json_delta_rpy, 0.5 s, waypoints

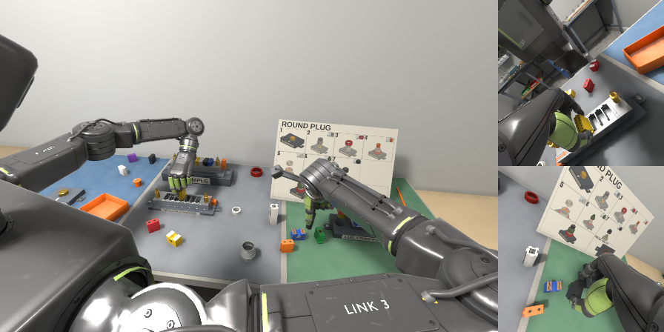R 506 -313 996, 0 -1 -100, 100 -10 0, 19, tips 15 23 124, 15 69 125, 6 45 63, -10 43 56, -22 42 51. L 499 134 953, -7 0 -100, 98 17 -7, 19, tips 15 -22 124, 15 -66 125, 6 -45 63, -10 -43 56, -22 -42 51. Base. Camera -27 -326 1463, 79 31 -52, 37 -93 2

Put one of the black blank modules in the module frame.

{"right": {"position": {"x": 0.0, "y": -0.2, "z": 0.0}, "grip": 0.04, "thumb": {"thumb_x": 0.7, "thumb_y": 10.5, "thumb_z": -2.0}, "index": {"index_x": 0.7, "index_y": -11.6, "index_z": -3.1}, "middle": {"middle_x": 0.0, "middle_y": 0.1, "middle_z": 0.0}, "ring": {"ring_x": -0.1, "ring_y": 0.2, "ring_z": 0.0}, "little": {"little_x": 0.4, "little_y": 0.0, "little_z": -0.1}}, "left": {"position": {"x": 0.3, "y": -0.6, "z": -18.4}, "rotation": {"roll": 0.0, "pitch": -0.1, "yaw": 0.0}, "grip": 0.01, "thumb": {"thumb_x": 0.7, "thumb_y": -10.4, "thumb_z": -1.9}, "index": {"index_x": 1.2, "index_y": 9.5, "index_z": -2.2}, "middle": {"middle_x": 0.0, "middle_y": 0.6, "middle_z": -0.3}, "ring": {"ring_x": -0.1, "ring_y": -0.3, "ring_z": -0.3}, "little": {"little_x": 0.4, "little_y": 0.0, "little_z": 0.2}}}
